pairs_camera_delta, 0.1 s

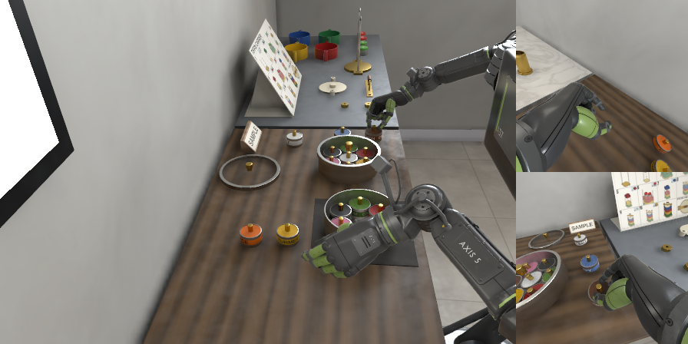R 393 -157 1526, -37 93 -4, -78 -29 56, 10, tips 15 29 124, 15 65 126, 7 44 74, -10 40 66, -22 39 60. L 105 145 850, -50 28 82, 71 -42 57, 13, tips 15 -27 124, 15 -66 125, 7 -44 74, -10 -40 66, -21 -39 60. Base. Camera 778, -7 -84 -54

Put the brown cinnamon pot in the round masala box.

R: position x=+0 y=+1 z=+1 grip=-6 thumb thumb_x=+1 thumb_y=+4 thumb_z=+0 index index_x=+1 index_y=-5 index_z=+0 middle middle_x=+0 middle_y=+0 middle_z=+0 ring ring_x=+0 ring_y=+0 ring_z=+0 little little_x=+0 little_y=+0 little_z=+0 | L: position x=+0 y=+0 z=+0 grip=+1 thumb thumb_x=+0 thumb_y=+0 thumb_z=+0 index index_x=+0 index_y=+0 index_z=+0 middle middle_x=+0 middle_y=+0 middle_z=+0 little little_x=+0 little_y=+0 little_z=+0 | base forward=+0 left=+0 turn_left=+0.0
